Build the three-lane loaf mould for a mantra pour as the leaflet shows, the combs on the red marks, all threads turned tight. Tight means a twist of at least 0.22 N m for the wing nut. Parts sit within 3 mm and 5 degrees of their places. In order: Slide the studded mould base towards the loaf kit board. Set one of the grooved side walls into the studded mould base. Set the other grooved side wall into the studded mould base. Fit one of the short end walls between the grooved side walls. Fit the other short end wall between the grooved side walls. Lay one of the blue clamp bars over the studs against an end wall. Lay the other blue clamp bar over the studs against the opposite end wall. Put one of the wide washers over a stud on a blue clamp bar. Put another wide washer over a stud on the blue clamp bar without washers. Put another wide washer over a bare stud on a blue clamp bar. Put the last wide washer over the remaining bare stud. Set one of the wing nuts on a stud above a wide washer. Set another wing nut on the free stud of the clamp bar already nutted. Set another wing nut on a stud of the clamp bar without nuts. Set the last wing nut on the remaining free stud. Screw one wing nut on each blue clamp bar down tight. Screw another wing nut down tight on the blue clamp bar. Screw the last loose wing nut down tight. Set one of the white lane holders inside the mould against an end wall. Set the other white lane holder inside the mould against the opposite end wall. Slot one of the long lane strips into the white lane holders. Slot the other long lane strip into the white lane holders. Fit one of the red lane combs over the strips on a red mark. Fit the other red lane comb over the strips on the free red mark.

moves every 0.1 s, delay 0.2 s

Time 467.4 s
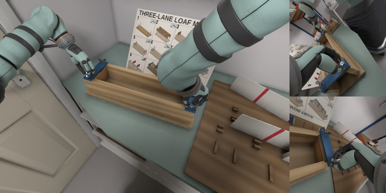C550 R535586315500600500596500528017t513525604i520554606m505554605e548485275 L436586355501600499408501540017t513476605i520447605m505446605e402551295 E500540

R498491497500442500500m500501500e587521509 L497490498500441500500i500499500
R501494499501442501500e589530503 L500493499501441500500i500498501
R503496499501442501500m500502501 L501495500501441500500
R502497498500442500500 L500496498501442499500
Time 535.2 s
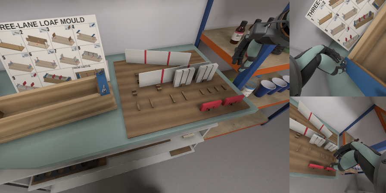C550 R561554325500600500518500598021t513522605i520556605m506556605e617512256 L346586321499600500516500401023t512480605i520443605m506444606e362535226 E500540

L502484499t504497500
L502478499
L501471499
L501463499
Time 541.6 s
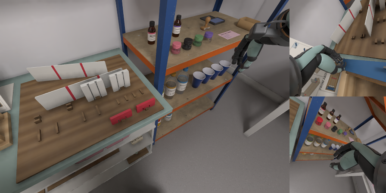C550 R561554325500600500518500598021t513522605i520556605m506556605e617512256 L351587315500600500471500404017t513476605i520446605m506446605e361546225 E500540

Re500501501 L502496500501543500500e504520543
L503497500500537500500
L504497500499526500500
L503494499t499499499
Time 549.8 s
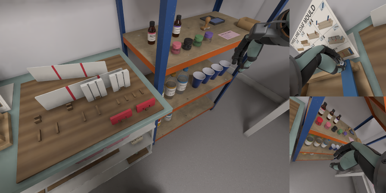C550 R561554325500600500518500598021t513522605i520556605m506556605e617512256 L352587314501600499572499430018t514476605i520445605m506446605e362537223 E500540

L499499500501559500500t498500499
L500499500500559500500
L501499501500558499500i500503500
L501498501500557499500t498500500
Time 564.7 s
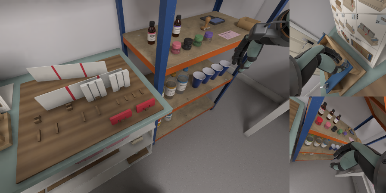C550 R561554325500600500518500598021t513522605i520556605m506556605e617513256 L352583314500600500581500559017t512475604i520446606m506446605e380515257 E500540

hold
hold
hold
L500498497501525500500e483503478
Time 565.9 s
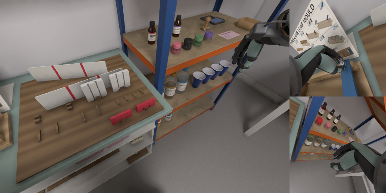C550 R562554325500600500518500598021t513522605i520556605m506556605e617513256 L352587314501600499579499438018t513476605i520445606m506446605e363533227 E500540

L499499501501558500500i499503499
L500499501501558499500
L501499500500559499500
L501498501500558499500t498500500
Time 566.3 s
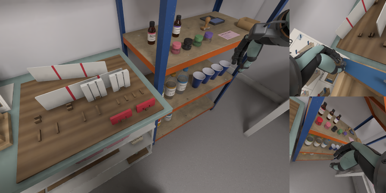C550 R561554325500600500518500598021t513522605i520556605m506556605e617513256 L351587315500600499490499401018t513476605i520445605m506446605e361548221 E500540

Re500501501 L501497501501556500500e503509547
L501497500501548500500t499499500
L502497499500539500500
L502494499500524501500i501502500
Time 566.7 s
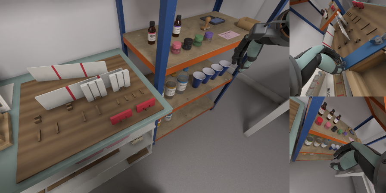C550 R561554325500600500518500598021t513522605i520556605m506556605e617513256 L352587315501600500420500440017t513476605i519446605m506446605e362552239 E500540

L501492499500506501500t498499499
L500491497499478501500t498498499i501501500e496501480
L499491496499453500500i500499500e492497454
L499490496500443500500e493490447
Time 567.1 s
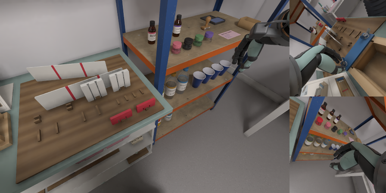C550 R562554325500600500518500598021t513522605i520556605m506556605e617513255 L352585315500600499416500445017t512476604i520448605m506446605e363553241 E500540

Re499500502 L500491496500442501500t501500500e497488454
L501493497500442501500e500488464
L501495498501442500500
L502496499501441500500
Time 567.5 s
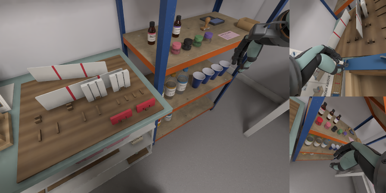C550 R562554325500600500518500598021t513522605i520556605m506556605e617513257 L351583315500600498489498401016t512475604i520446605m506446605e361548222 E500540

L502497498500441500500
L501498498500441500500
L501498498500441501500
L501499498500441501500
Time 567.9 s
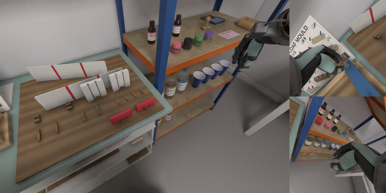C550 R561554325500600500518500598021t513522605i520556605m506556605e617513256 L352582314501600499562498421016t513475604i520446605m506446605e362540220 E500540

L501499498500441501500
L501498498499440501500
L502497499499441501500
L502497499499449501500
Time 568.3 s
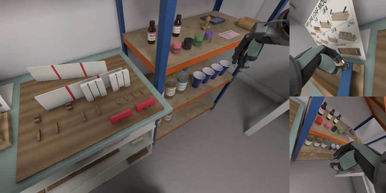C550 R561554325500600500518500598021t513522605i520556605m506556605e617513256 L352583314501600501599499511016t513475604i520446605m506446605e370521242 E500540

L501500499500460501500
L501506499500477500500e515500523
L500511498500492500500e505505512
L499508498e501505506
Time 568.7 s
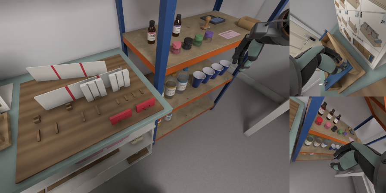C550 R561554325500600500518500598021t513522605i520556605m506556605e617513255 L353583314500600500578500563016t513475604i520446605m506446605e380515257 E500540

L500502498e501502503
hold
hold
L499497499500524500500
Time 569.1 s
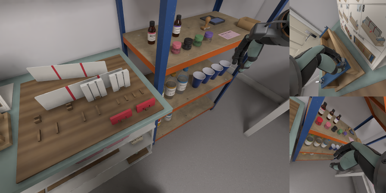C550 R562554325500600500518500598021t513522605i520556605m506556605e617513256 L353587314500600500576500565016t513475604i520446605m506446605e381517260 E500540

L498498498500549499500
L498499498500558499500
L498499498501559500500
L499499499501559500500
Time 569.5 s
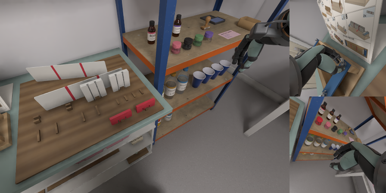C550 R561554325500600500518500598021t513522605i520556605m506556605e617513256 L352587314501600499599499512017t513476604i520446605m506446605e371521245 E500540

L499499500500559500500
L499499500500559500500
L499499500501558499500t498499500
L499499500501558499500
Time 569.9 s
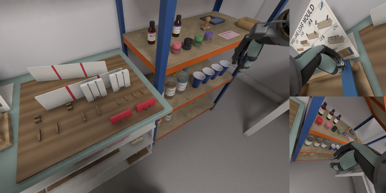C550 R562554325500600500518500598021t513522605i520556605m506556605e617513256 L352587314500600499579499438018t514476604i520445605m506446605e363533228 E500540

L499499500500559500500
L500499501500559500500t498500500
L500499501501558499500i500502500
L501498501501557498500t498500500
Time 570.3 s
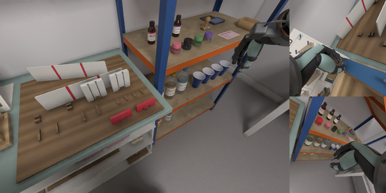C550 R561554325500600500518500598021t513522605i520556605m506556605e617513256 L351587315499600498490498401017t513475604i520445605m506446605e361548221 E500540

L501497501500556499500t498500500
L501497500501549500500
L502497500501539501500t498499500
L501495499500523501500i500501499
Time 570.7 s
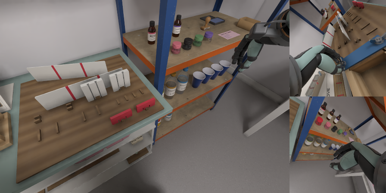C550 R561554325500600500518500598021t513522605i520556605m506556605e617513256 L352587315501600500420501440017t513476605i520446606m506446605e362552239 E500540

L501492498499505501500
L500491497499479500500i500499500e496502482
L499490496499454500500e492498457
L499490496500443501500e493491447
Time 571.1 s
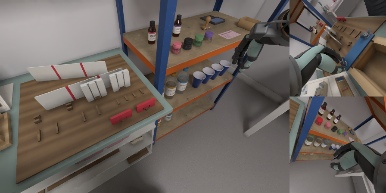C550 R561554325500600500518500598021t513522605i520556605m506556605e617513255 L352585315500600500416500445017t512476605i520447605m506446605e363553241 E500540

Re499499501 L500491497500441501500t501500500e497488454
L501493497501441500500e500486464
L501495498501442500500e501484476
L502497499500442500500t501500500e502478490
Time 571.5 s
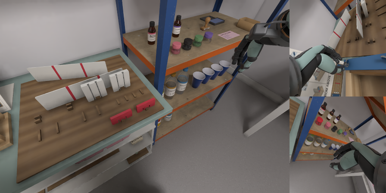C550 R562554325500600500518500598021t513522605i520556605m506556605e617512256 L351583315500600498479498402017t511475605i520446605m506446605e361550226 E500540

L502498498500441500500
L502498497501441501500
L501497498501441501500
L501498498500441500500
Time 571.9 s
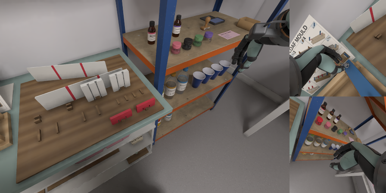C550 R562554325500600500518500598021t513522605i520556605m506556605e617512256 L352582314501600499562498422017t512476605i520446605m506446605e362540220 E500540

L501498498499440500500
L501498499499440501500
L502497499499442501500
L502498499499449501500e532482549
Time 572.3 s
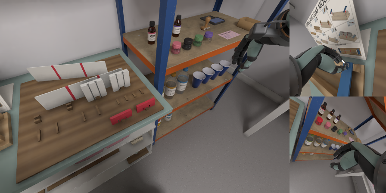C550 R561554325500600500518500598021t513522605i520556605m506556605e617512256 L352583314501600500600499500017t512476605i520446605m506446605e367525237 E500540

L502500499500460501500
L501506499500477500500
L500511498500492500500
L499508498
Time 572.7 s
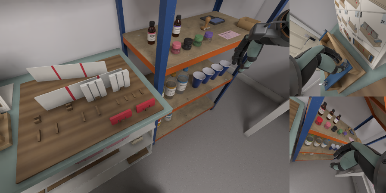C550 R561554325500600500518500598021t513522605i520556605m506556605e617512255 L353584314500600500578500563017t512476605i520446605m506446605e379516257 E500540

L500502498
hold
hold
L499498499500525500500
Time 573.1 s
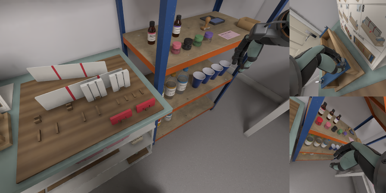C550 R561554325500600500518500598021t513522605i520556605m506556605e617512256 L353587314500600500575500566017t512476605i520446605m506446605e381517260 E500540

L498498498500549500500
L499498497500558499500
L499499498501559499500
L499499500501559500500
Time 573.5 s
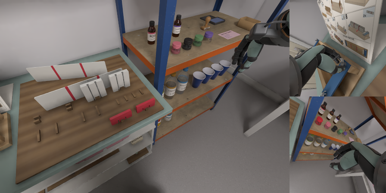C550 R561554325500600500518500598021t513522605i520556605m506556605e617512255 L352587314501600499599499512018t514476605i520445606m506446605e371520245 E500540

L499499500500558500500
L499498500500558500500i500502500
L499499500501559500500t498499499
L499499500501559499500i500502499
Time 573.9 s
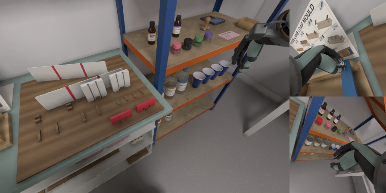C550 R562554325500600500518500598021t513522605i520556605m506556605e617512256 L352587314500600499571499430018t514476605i520445606m506446605e362537224 E500540

L499499500500558499500
L500499500500558500500i500502499
L500498501501559499500
L500498501500558499500t498500500
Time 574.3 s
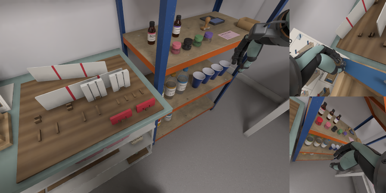C550 R561554325500600500518500598021t513522605i520556605m506556605e617512256 L351588315499600499490499401017t513475604i520445605m506446605e361549221 E500540

L501497500501556500500
L501497500501548499500
L501497500500539500500
L501495499499524501500t497499500
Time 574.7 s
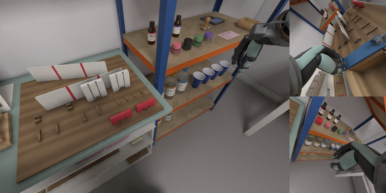C550 R561554325500600500518500598021t513522605i520556605m506556605e617512256 L352588316500600500425500433017t513476604i520446605m506446605e361551234 E500540

L500492498499506501500i500499500
L500490497499480500500e496502484
L499490496499458500500e493499458
L499490495500448500500t499498500e492491452
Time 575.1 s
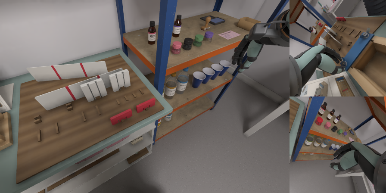C550 R561554325500600500518500598021t513522605i520556605m506556605e617512255 L352586316500600500416500446018t512477605i520446605m506446605e363554242 E500540

L500490496500446500500t501499500e496489455
Re499500502 L501493498500447500500t502500500e499489465
L501495498501447501500
L501498498501447501500
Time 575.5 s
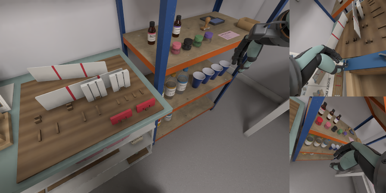C549 R561554326500600500518500598021t513522605i520556605m506556605e617513256 L351583315500600499480499402016t511475604i520446605m506446605e361550224 E500540

L501497498501447500500
L501498498500446499500
L501498498500446500500
L501498498500446501500
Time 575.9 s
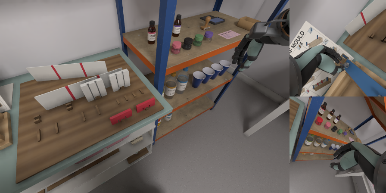C550 R561554325500600500518500598021t513522605i520556605m506556605e617512256 L351582314501600499557499418017t512475604i520446605m506446605e362540221 E500540

L502498498500446500500
L502498498500446500500
L501498498499445501500
L501497499499446501500
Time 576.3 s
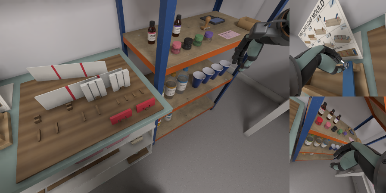C550 R561554325500600500518500598021t513522605i520556605m506556605e617512256 L352582314501600500597499476017t512475604i520446605m506446605e365529231 E500540

L502497499500447500500
L502498499500454500500e530488543
L501501499500464501500
L501507499500479501500
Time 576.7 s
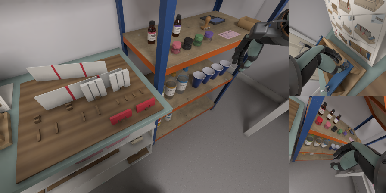C550 R561554325500600500518500598021t513522605i520556605m506556605e617512256 L352583314501600500585499553017t512475604i520446605m506446605e377516252 E500540

L500512499500493500500
L500508499
L500502498500500500500
hold
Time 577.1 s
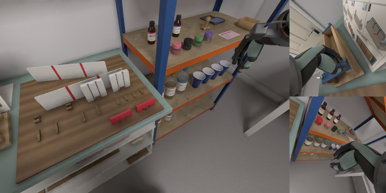C550 R561554325500600500518500598021t513522605i520556605m506556605e617512256 L353587314500600500568500573017t512475604i520446605m506446605e383517263 E500540

L501498499
L501498499500502500500
L500499499500511500500
L498499498500523500500t500498500i500501500m500503500
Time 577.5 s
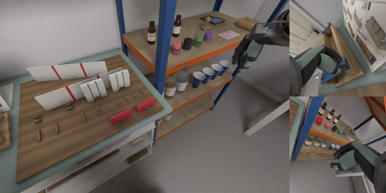C550 R561554325500600500518500598021t513522605i520556605m506556605e617512256 L353587314500600500568500573017t512475604i520446605m506446605e383517263 E500540

L498498498500533500500t500495500i500504500m500505500
L499498498501539500500m500505500
L499498498501542500500t500501500i500500501m500506500
L499499498500542500500i500499500m500506500
